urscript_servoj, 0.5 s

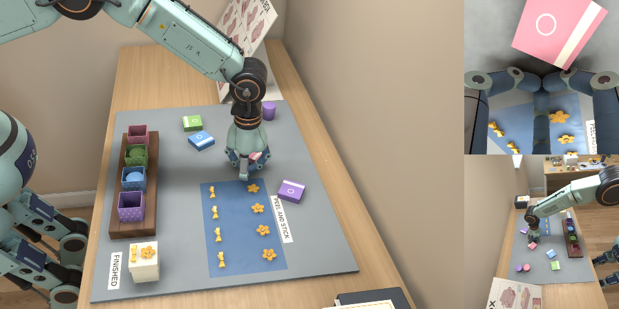R joints 16 55 65 2 53 32, 603 -184 8, 1 0 -100, 64 -77 1, 4, tips 0 -10 132, 9 5 133, -9 5 132. Torso joints 291. Base. Camera 429 -859 673, 15 74 -66, 98 -19 1
servoj([0.2866, 0.9578, 1.1346, 0.0404, 0.9236, 0.5629])
rq_move(248)
set_thumb([0.000, -0.010, 0.132])
set_index([0.009, 0.005, 0.133])
set_middle([-0.009, 0.005, 0.132])
set_torso([0.291])
set_base([0.000, 0.000, 0.0000])

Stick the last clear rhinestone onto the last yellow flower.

servoj([0.2863, 0.9625, 1.1304, 0.0402, 0.9258, 0.5644])
rq_move(255)
set_thumb([0.000, 0.003, 0.122])
set_index([-0.008, -0.005, 0.117])
set_middle([0.008, -0.004, 0.117])
set_base([0.000, 0.000, 0.0001])
